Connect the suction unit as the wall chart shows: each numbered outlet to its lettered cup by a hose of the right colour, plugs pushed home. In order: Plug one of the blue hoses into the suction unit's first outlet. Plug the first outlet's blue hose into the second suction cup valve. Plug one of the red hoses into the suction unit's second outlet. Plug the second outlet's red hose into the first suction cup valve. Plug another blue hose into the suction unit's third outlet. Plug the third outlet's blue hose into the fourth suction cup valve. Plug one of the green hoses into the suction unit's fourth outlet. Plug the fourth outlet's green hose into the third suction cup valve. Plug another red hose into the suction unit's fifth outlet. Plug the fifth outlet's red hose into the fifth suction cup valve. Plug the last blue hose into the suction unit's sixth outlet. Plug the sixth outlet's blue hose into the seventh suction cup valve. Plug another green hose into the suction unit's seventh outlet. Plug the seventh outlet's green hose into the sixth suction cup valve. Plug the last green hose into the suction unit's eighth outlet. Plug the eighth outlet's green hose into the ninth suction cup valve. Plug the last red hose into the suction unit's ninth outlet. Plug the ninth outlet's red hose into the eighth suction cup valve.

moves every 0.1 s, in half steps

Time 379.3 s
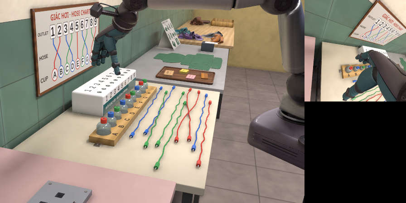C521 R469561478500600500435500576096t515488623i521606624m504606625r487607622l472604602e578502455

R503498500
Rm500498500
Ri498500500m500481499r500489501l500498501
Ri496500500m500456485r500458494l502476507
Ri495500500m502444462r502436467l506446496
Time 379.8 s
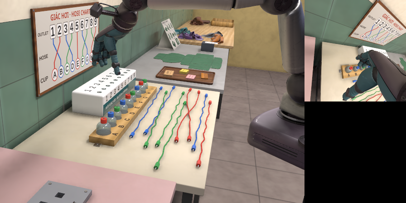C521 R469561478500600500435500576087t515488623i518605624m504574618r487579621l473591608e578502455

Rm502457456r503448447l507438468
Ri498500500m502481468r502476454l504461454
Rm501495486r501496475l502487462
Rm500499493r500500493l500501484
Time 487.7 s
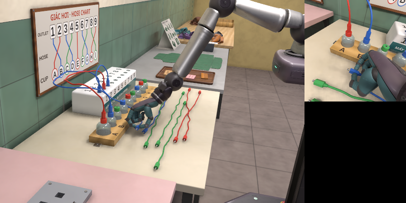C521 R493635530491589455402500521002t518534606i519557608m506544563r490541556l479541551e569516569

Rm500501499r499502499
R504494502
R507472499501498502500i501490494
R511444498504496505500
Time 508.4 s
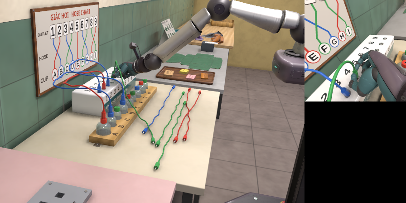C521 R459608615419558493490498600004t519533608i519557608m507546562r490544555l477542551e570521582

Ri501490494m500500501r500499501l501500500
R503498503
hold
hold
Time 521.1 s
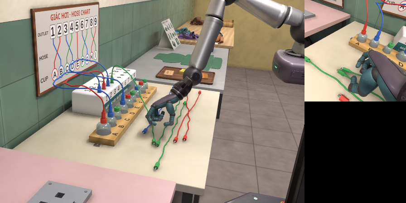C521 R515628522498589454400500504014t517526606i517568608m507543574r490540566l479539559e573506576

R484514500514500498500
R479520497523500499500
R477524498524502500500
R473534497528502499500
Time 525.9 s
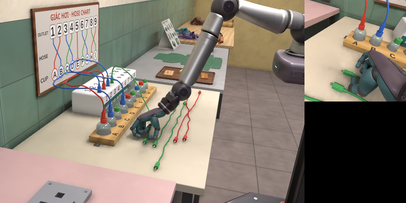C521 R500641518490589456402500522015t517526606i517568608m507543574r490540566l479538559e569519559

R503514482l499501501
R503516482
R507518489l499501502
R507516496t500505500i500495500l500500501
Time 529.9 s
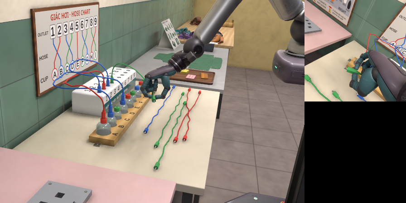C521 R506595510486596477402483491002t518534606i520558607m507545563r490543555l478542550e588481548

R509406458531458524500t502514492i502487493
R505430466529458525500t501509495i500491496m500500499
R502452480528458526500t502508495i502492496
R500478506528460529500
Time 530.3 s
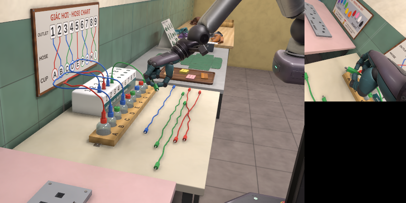C521 R506583505475596490411473463002t518534606i519558608m507545562r490543555l478542550e595474546

R497498527528460529500
R496520548529462531500t500509495i501491494m500500501
R495536562530464529500
R494548573533466530500
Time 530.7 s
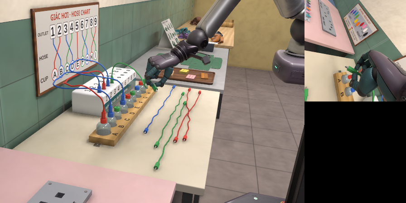C521 R504587514459591500428468439002t518535605i518558607m507545562r490543555l478542550e592476550

R494556579536468530500t501511494i503489493e467538499
R495558580537470531500t501508496i502492495
R495558578539474533500
R496554575538478536500
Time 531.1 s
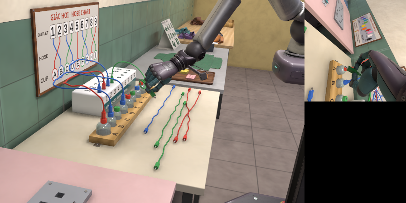C521 R502597528442581511446472420002t518535605i520558607m507545563r490543555l478542550e587482549

R495550571538482538500
R493548569538484538500
R488548566539486540500
R469546566539486540500
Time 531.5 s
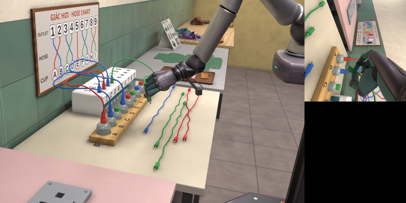C521 R499605540424561521460481410002t519535605i519558607m507545563r490543555l478542550e581493544

R447544564539486540500
R416536559534488534500
R397530552529488528500
R395520540521490519500t500510495i501490494
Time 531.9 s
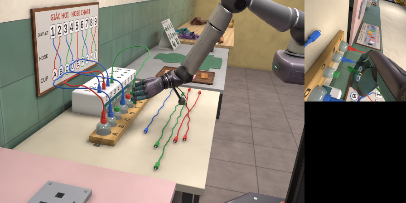C521 R483610550412540525470493405002t519535605i519558607m507545563r490543555l478542550e574510543

R407514530515492514500t501512494i502488493
R428506520511494509500t501514492i503486491
R449504515508496506500t502516491i503484490
R472500511t502518489i501482488
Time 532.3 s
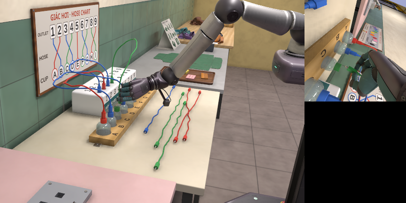C521 R471612553409534524474498404002t518535605i518558607m507545563r490543555l478542550e571520547

Rt502517490i504483489
Rt501513493i503487492m500500499
Rt501508496i502491495r500501499
hold
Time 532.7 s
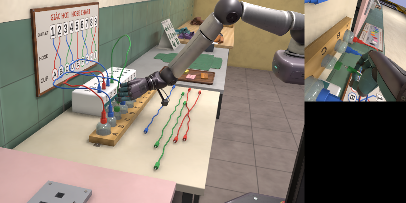C521 R470612554409533524474499403002t518535606i518558608m507545562r490544555l478542550e571521547

hold
Rm500500501r499500500
hold
hold
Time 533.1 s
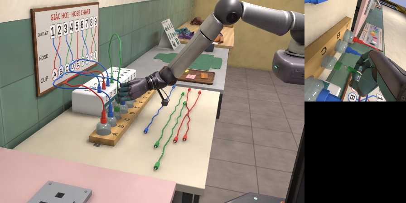C521 R470612554409533524474499403002t519535606i519558608m507545562r489544555l478542550e571521547

hold
hold
hold
hold
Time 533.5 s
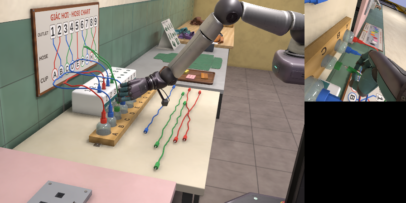C521 R470612554409533524474499403002t519535606i519558608m507545563r489544555l478542550e571521547

hold
hold
hold
hold
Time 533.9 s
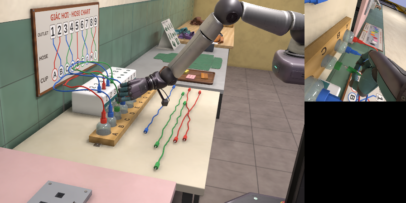C521 R470612554409533524474499403002t519535606i519558608m507545563r489544555l478542550e571521547

hold
hold
hold
hold
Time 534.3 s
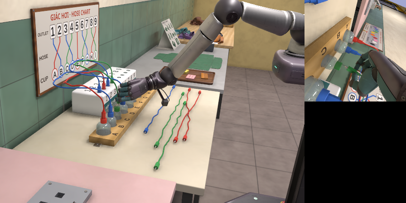C521 R470612554409533524474499403002t519535606i519558608m507545563r489544555l478542550e571521547

Rt500507496i501491494r500500501
hold
hold
R501500502504498507500
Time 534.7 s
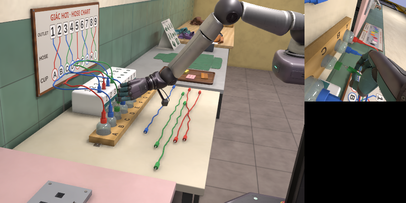C521 R470612554409533524474499403002t518534606i518558608m507545563r490543556l478542550e571521547

R501500502509496513500
R501502502513496518500
R503502500513496518500
R501502502509498513500
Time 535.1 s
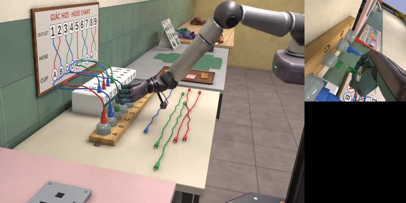C521 R470612554406523524476503403002t518534606i518558608m507545563r490543556l478542550e570524546

hold
R503498503503500503500
hold
hold
hold
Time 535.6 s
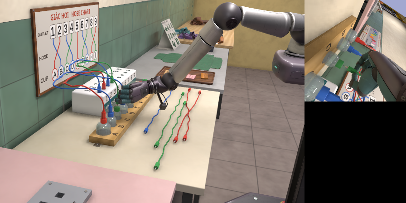C521 R470612554405520524476504403002t518534606i518558608m507545563r490543556l478542550e570525546

R501500502
R500502503
R500506503
R500506503501502502500
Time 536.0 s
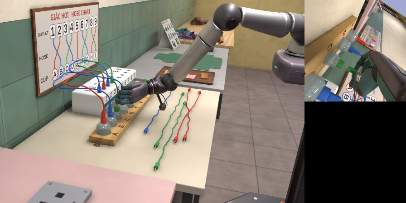C521 R469613554405520524476504403002t518534606i518558608m507545563r490543556l478542550e570526546

R501506502
R503506500
R503506500
R503506500
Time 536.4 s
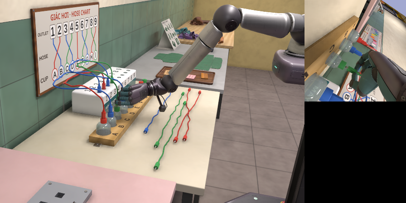C521 R469614554405520525475505403002t518534606i518558608m507545563r490543556l478542550e570527546

R501506502
R504508502
R504508502t500509496i502489492
R504508502t501511495i503487491
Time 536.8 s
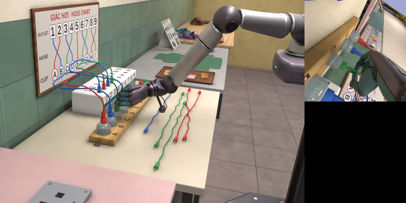C521 R469615554405519525475504403002t517534606i518558607m507545563r490543556l478542550e570528546

R501496502t502514493i504484489
hold
hold
hold
hold
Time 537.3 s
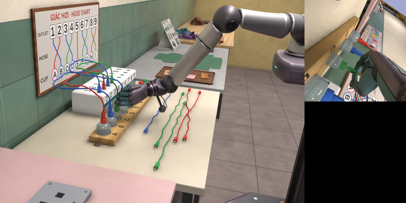C521 R469615554405520525475505403002t517534606i518558607m507545563r490543556l478542550e570528546

hold
R503500503499500498500t501511495i503487492m500500499r500500499
R503502503495500497500t501507497i502491494
R501504504493500495500
R501508504493500498500t501509496i502489493
R501512504494500500500t501511494i503487491m500500501
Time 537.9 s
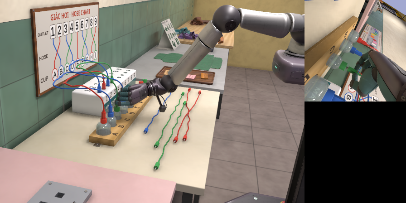C521 R469615554406522524475502403002t517534606i518558608m507545562r490543555l478542550e570528547

R504514505496500501500t502513493i504485489
R505516503496500501500t502515492i504483488
R505516503t503517490i504482486
R505518503t503518490i505481486
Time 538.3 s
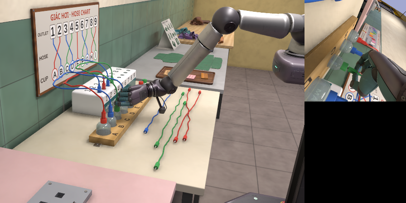C521 R469616554405522524476499403002t516535606i518558607m507545563r490543555l478542550e570530548

R505520503
R505522503
R503520503
R504518505
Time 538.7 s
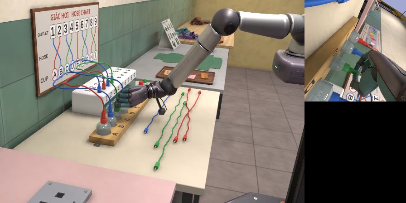C521 R469617554405522523476499403002t516535606i518558607m507545563r490543555l478542550e569531549

R501498502500500500500
R503496503
hold
R504498502500500500500
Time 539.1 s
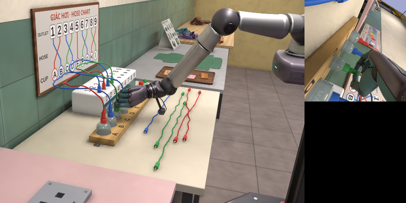C521 R469617554405522523476499403002t516535606i518558607m507545563r490543555l478542550e569531549

R504498502
hold
Rt505517491i504482487
R503498503t504511495i503487492
R503498503500500500500t501505498i501495497
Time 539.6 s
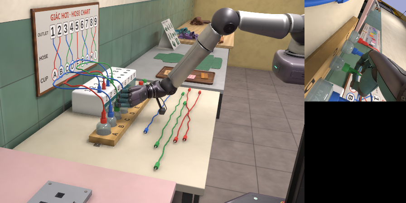C521 R469617554405522524476499403002t516534606i518558608m507545563r490543555l478542550e569530548

Rt500499500i500501500
R503498503t500497501i500503500
Rt500495501i500505500
Rt500491501i499510500m500499505r500499502l500499501
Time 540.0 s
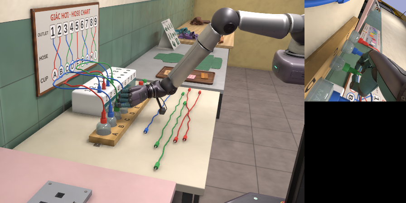C521 R469617554405522524476499403008t516531607i518562608m507545563r490543555l478542550e569530549

Rt501494501i499507500m500499506r500498506l501498505
Rt501497500m500500506r501496506l501498507
Rt501500499m499500506r500498506l500499504
R503498500m499499505r500500504l500500502
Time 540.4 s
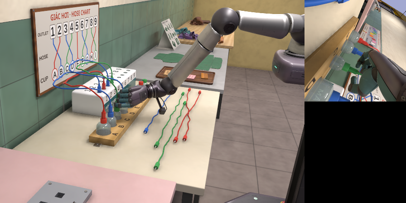C521 R469617555405522524476499403015t517526607i517568608m507544570r490540562l478540556e569530549

R506498500m500499504r500501503l500500502
R525494495500502500500r500500502
R551488488499504498500m500500501r500500502
R587482478497510497500l500500501
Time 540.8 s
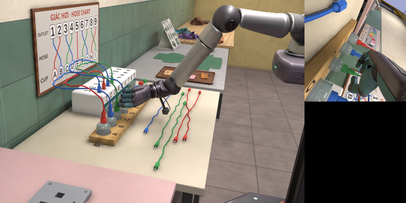C521 R474616553406523525474499403015t517526606i517568608m506543574r490540565l478540558e570528547

R617476474495518497500r500500501
R637478491492528494500
R643482517489536491500l501499501
R636488557488540489500
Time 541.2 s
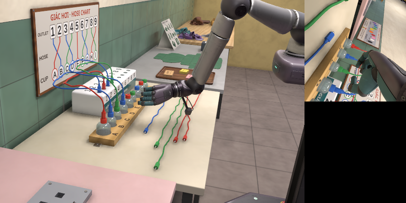C521 R494613552411528536461496408015t517526606i517568608m506543574r490540566l478540559e574515540

R623494592488542489500
R609500618488544489500
R598504632488544489500
R590506636489544491500
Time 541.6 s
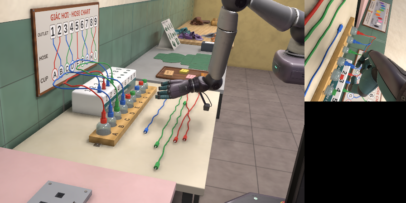C521 R516614573427538557437493423015t517526606i517568608m506543574r490540566l479539560e575509544

R586506640488544492500
R581506641488544492500
R577506645488544492500
R572508646487546490500
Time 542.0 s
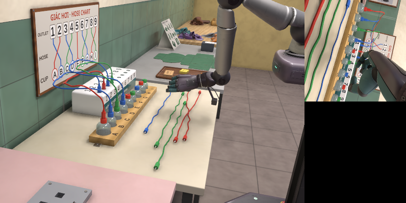C521 R529615595443545569421491440015t517526606i517568608m506543574r490540566l479539560e573507555

R570510646487548490500
R567510648485548492500
R564512648486550493500
R559512652486550493500
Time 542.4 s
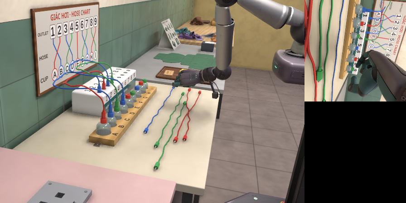C521 R543618625470554578405492469015t517526606i517568608m506543574r490540566l479539560e572506568

R556512652486550493500
R555512653485550492500
R553512654485550492500
R551512649486548493500
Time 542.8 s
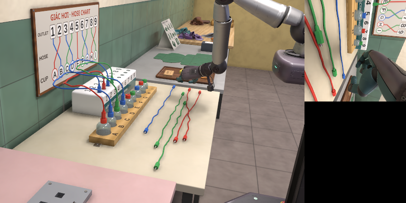C521 R553621652497562578400495500015t517526606i517568608m506543574r490540566l479539560e574505583

R548510638486546493500
R543508621488538495500
R536506601490532495500
R528504576492524497500
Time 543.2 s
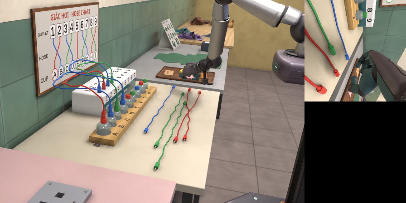C521 R561623672516567572403499523015t517526606i517568608m506543574r490540566l479539560e577505595

R520502554495516497500
R513500531
R508500512500504500500
hold
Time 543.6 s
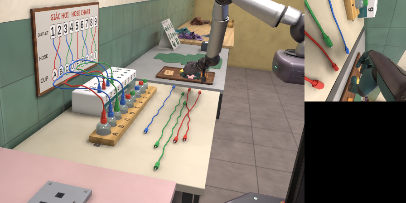C521 R563623677521569570404500528015t517526606i517568608m506543574r490540566l479539560e578506598

R502498499
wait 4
R502500499
hold
hold
R499544498500496500500e494538518
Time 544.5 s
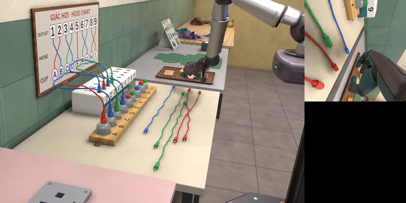C521 R563623677521568570404500528015t517526606i517568608m506543574r490540566l479539560e578506598

R497584497500492500500
R499598498
R499576498
R500550497
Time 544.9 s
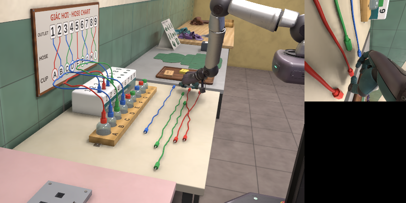C521 R562638677519568571403501525015t517526606i517568608m506543574r490540566l479539560e576519602

R503536497
R502522499
R503514500
Rt501504501i500496501
